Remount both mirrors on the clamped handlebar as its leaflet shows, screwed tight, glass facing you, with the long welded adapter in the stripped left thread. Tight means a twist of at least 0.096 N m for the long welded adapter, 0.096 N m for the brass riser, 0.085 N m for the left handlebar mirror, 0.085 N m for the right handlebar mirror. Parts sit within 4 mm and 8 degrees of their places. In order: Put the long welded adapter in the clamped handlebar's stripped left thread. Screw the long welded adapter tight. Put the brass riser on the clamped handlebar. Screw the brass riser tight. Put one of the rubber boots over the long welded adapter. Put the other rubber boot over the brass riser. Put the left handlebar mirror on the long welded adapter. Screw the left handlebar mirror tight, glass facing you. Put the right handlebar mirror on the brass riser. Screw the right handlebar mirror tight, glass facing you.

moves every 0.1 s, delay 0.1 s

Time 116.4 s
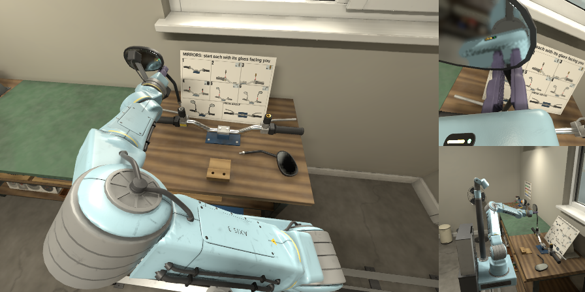C554 R455580388512500599584447489010e469551263

R499503501500500501500
hold
hold
R501501498
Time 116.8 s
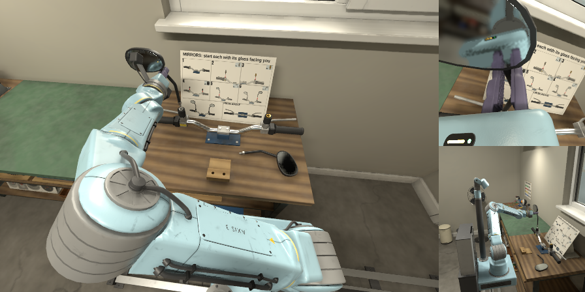C554 R455582388512500599584447490010e468552264

R502503497501501501500
R502503496501502502500
R502503497
R501501498500501501500
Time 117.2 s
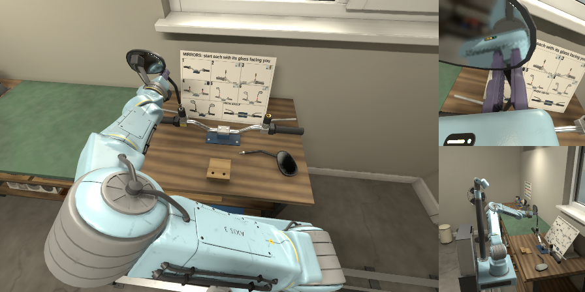C554 R455583387514500599585449488010e467553263

hold
hold
hold
R501501501
R501503502
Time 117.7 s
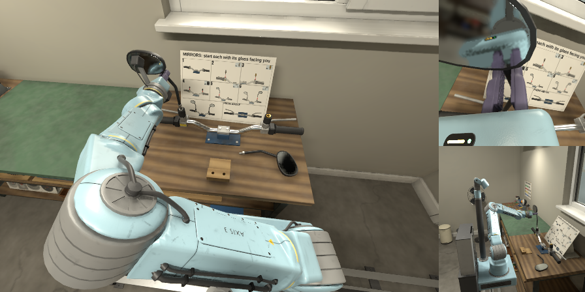C554 R455583387515500599585449487010e467553263

R500507504
R498509505
R498507504
hold
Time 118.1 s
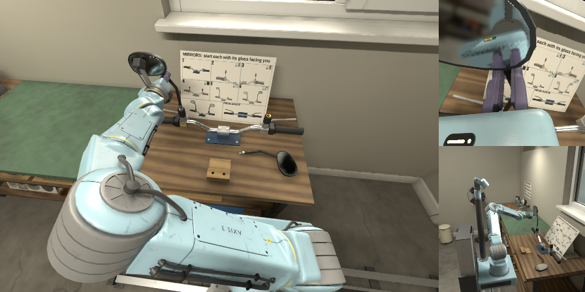C554 R455585388515499599585449487010e466555264

R500506501
hold
hold
R501503499500500501500
R502499498501500502500
